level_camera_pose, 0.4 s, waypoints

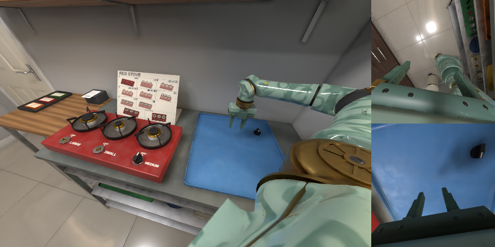R 259 417 482, 0 100 0, 99 0 -16, 44. L -457 234 -96, 0 100 0, 76 0 65, 110. Base. Head -41 40. Camera 517, 0 64 77, 100 0 0
R565604370500600500599500484044 L386558226500600500576500565110 B500500500 E500500

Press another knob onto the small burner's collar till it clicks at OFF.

R605611381500600500594500466044
